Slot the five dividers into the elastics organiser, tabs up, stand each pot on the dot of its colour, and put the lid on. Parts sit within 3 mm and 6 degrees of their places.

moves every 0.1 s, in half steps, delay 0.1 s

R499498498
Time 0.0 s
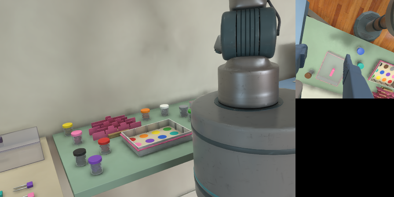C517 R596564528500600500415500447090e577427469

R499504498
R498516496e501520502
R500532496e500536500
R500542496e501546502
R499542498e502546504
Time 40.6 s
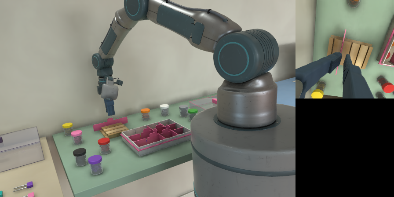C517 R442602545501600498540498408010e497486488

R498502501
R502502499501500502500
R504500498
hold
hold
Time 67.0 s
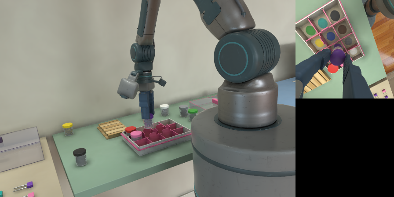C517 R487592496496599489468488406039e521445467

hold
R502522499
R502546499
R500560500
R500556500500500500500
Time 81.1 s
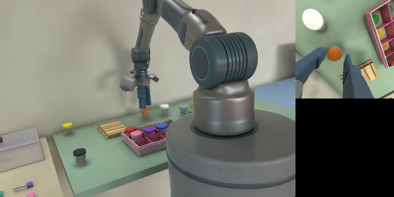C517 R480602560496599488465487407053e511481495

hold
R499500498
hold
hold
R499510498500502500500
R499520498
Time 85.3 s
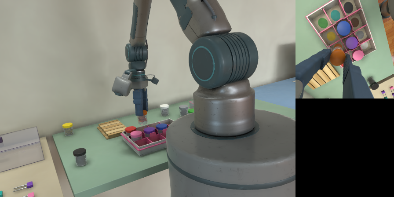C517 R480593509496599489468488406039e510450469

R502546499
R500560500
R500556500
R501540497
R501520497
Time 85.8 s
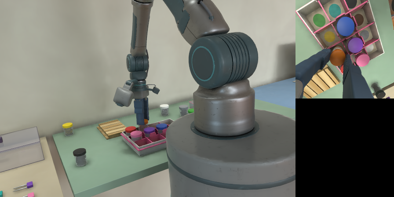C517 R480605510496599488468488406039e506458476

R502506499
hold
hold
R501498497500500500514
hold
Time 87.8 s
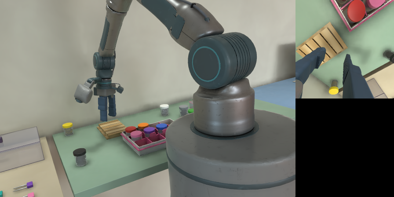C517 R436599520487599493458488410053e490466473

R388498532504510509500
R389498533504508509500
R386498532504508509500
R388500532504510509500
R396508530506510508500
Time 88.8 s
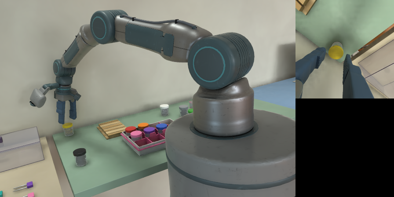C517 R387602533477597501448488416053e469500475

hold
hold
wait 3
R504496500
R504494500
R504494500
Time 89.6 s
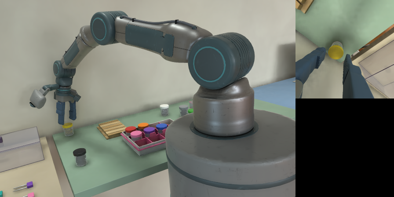C517 R387603533476597501448488416053e469501475

hold
hold
hold
R504510498
R504522500
R504524503
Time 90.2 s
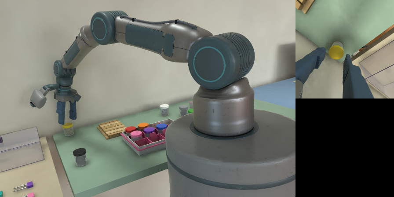C517 R387603533476597501448488416053e469501476

R504518504
hold
hold
R504496498
hold
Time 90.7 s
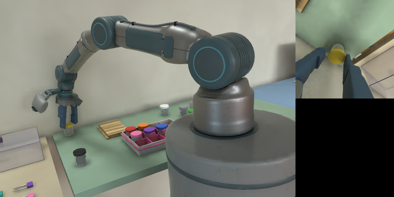C517 R387608534476597501448488416053e468505476

R504498498500500500481
hold
hold
hold
hold
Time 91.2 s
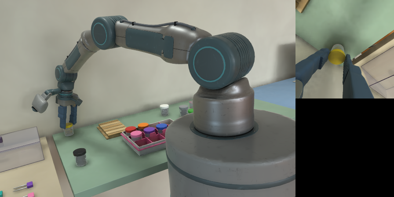C517 R387608534476597501448488416043e468505476

hold
R504492498
R504480498
R502464499
R502442499
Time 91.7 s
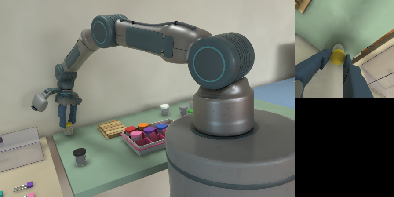C517 R387606534476597501448488416039e468503476

R506428499
R522428495
R546440490498498501500
R578456486498494501500
R605472481500492500500
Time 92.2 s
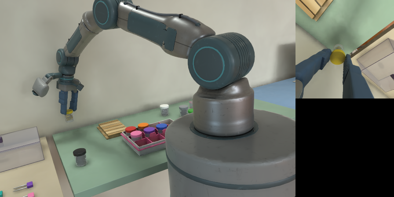C517 R394590533475597501449488415039e473489474

R618486476499492498500
R618494476499494498500
R616498477499494498500
R618498476499492498500
R618498476499492498500
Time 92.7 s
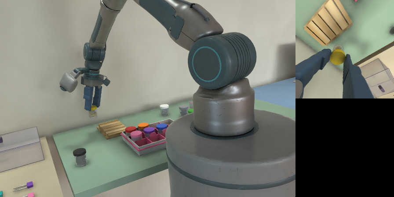C517 R425587528475597500455488412039e488466472

R616498477499492498500
R616498477499492498500
R616498477499492498500
R616498477499492498500
R616498477499492498500
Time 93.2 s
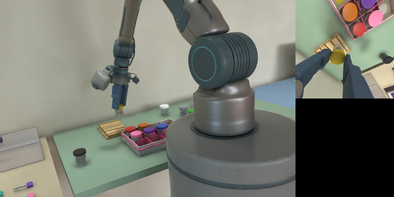C517 R456587522475597498462488408039e504454471

R616500477499494498500
R614502478499494498500
R606508480499492498500
R593516480499492498500
R564514486
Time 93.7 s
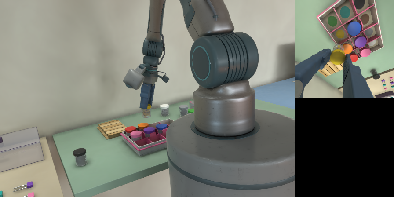C517 R486589517475597496468488406039e520447470

R537510493
R516506496
R505506497
hold
R499498498
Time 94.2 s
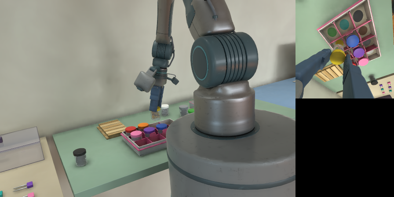C517 R494592516476597495469488406039e524447472

hold
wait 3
R496498497
hold
hold
hold
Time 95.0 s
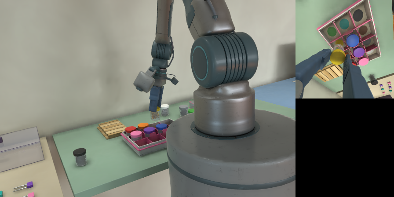C517 R493592516476597495469488406039e524447472

R498522496
R498546496500502500500
R499560498
R501556497
R501540497
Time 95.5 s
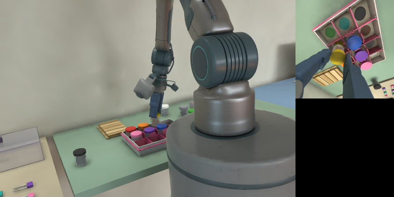C517 R493600516476597495468487406039e522453478

R501520497
R501506497
hold
hold
hold
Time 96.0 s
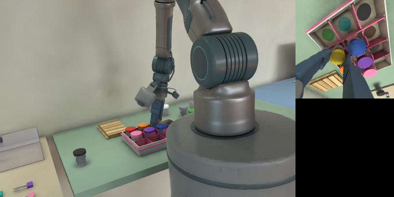C517 R493606516476597496468488406039e521457481

R499498498500500500514
hold
hold
hold
R500492496
R499480494
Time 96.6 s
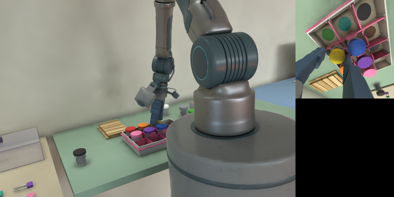C517 R493606516476597495468488406053e521457482

R499462494
R500448496
R499454498
R499476498
hold
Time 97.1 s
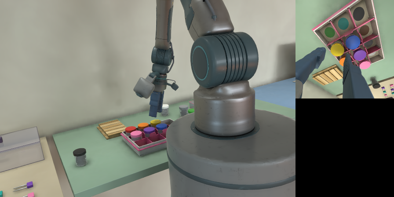C517 R493597515476597496468488406053e523451475

hold
B499497500
B497488500
B495476500
B492463500
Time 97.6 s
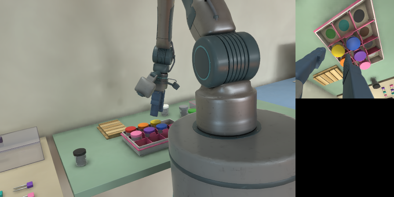C517 R495597516476597496468488406053e525450476

B489453500
B487445500
B487441499
B486439499
B486440500
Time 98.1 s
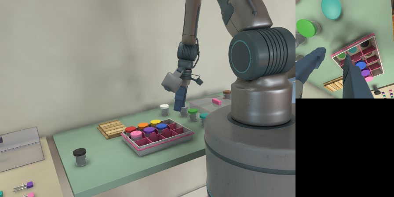C517 R523597526476597496468488406053e550450484

B488444500
B490452500
B491461500
B493472500
B497485499
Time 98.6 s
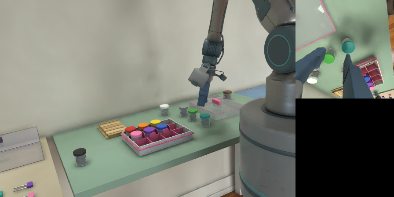C517 R549597534476597495468487406053e577450493

hold
hold
hold
hold
hold
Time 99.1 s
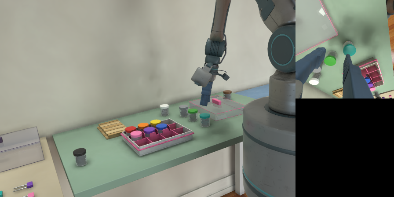C517 R551597535476597495468488406053e581450495

hold
hold
R483500511499500498500
R464502527498500496500
R437504548498500492500
R413506564497500490500
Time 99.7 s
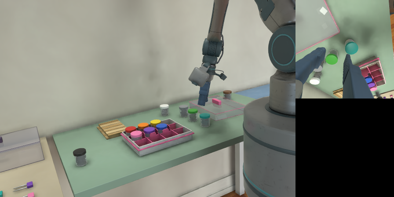C517 R547597538477597495467487406053e578452496

R404508571496500488500
R404508573496502488500
R404508573497502490500
R404508573497500490500
R411510567497500490500
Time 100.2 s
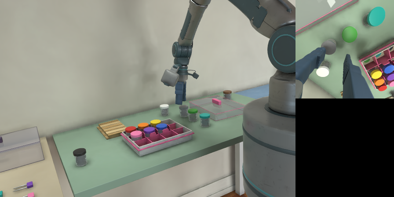C517 R522600557488599491465487407053e562468504

R422510559498500492500
R446506540500500496500
R471502522501500497500
R488502508
R498504501
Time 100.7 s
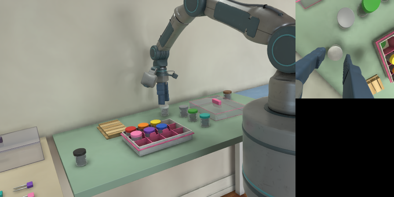C517 R504602570496599488465488407053e551487509

hold
hold
hold
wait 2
R504496498
hold
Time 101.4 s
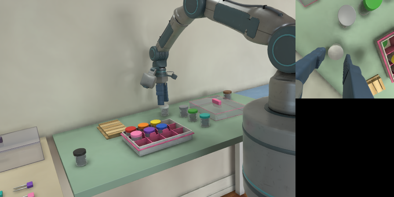C517 R504603570496599489465488407053e550488510

hold
R502498499
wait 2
R505504497
R507510496
R507512496
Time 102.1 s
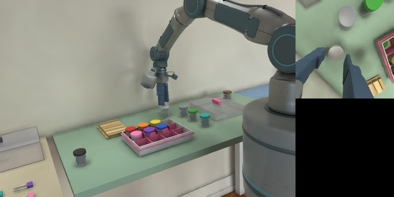C517 R505604570496599489465488407053e551488510

R504510498
R503514501
R502516504
hold
R502500499
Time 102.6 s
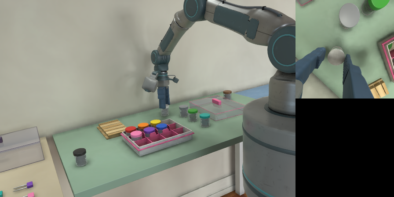C517 R505608571496599489465488407053e551491511

hold
hold
R501498497500500500481
hold
hold
hold
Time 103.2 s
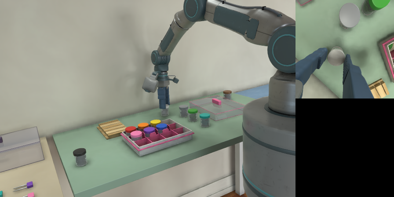C517 R505608571496599489465488407044e551491511

R502494499
R502482499
R502464499
R501442497500500500494
R500428496500502500500
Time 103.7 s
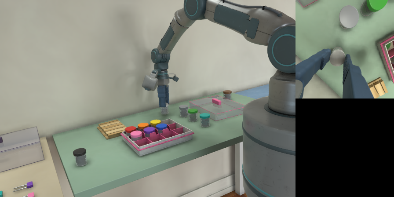C517 R505605571496599489465488407039e551489510

R494432479500510500500
R486446458500520500500
R475462428500534500500
R467476403500548500500
R462488389500552500500
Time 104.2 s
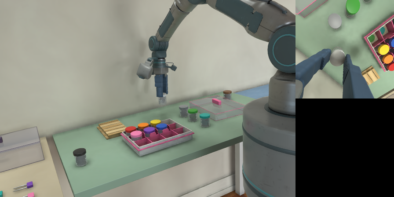C517 R502590562494599490451488414039e552474502

R462494389498552501500
R462498389498554501500
R463496391499554503500
R463496391499552503500
R463496391498554501500
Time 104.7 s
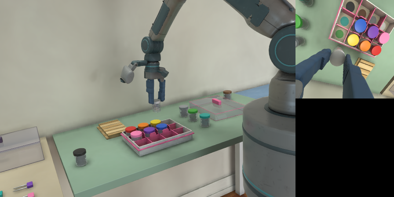C517 R492589532490599494415488449039e548460486

R463498391500554500500
R463498391500554500500
R465496390498554501500
R466498392498552501500
R468506402498548501500
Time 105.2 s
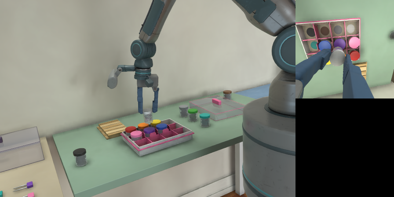C517 R482589502488599500401488497039e542452469

R472514413498544501500
R483514439498532501500
R491508464501518502500
R497502486
R500502496500502500500
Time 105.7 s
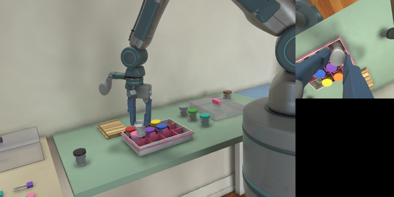C517 R476592483489599504406488530039e536452458

hold
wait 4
R503498501
hold
hold
R504496500
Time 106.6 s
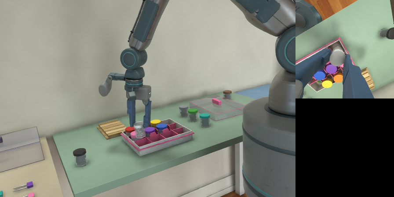C517 R475593482489599504406488531039e536452458

hold
hold
R508522498
R513546496500502500500
R512558496
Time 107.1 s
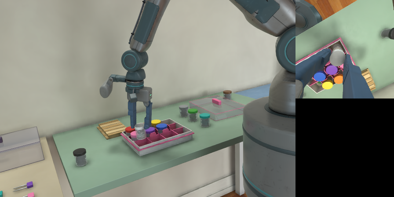C517 R477596482489599504406488531039e535453458

R505556497
R504540498
R502520499
hold
hold
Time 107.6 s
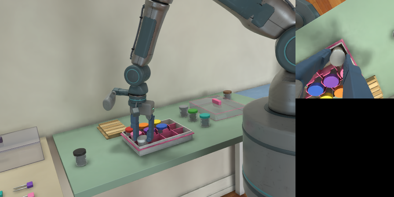C517 R477608482489599504406488532039e529461461

R502498499
hold
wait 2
R502498499498500501514
hold
hold
